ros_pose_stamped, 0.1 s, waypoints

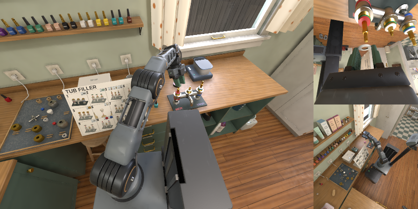R -261 -477 209, -28 42 -86, -82 -58 -1, 30. Base. Head -95 52. Camera -67 91 739, -5 -61 -79, -100 9 0
pose: {position: {x: -0.2606, y: -0.4774, z: 0.2092}, orientation: {x: -0.858, y: 0.441, z: 0.231, w: 0.127}}
gripper: {position: 0.0299}
base: {forward: 0.0000, left: 0.0000, turn_left: 0.000}
head: {pan: -1.657, tilt: 0.906}

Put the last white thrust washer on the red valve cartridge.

pose: {position: {x: -0.2667, y: -0.4779, z: 0.2051}, orientation: {x: -0.858, y: 0.440, z: 0.233, w: 0.123}}
gripper: {position: 0.0281}
base: {forward: 0.0002, left: 0.0000, turn_left: 0.001}
head: {pan: -1.654, tilt: 0.907}
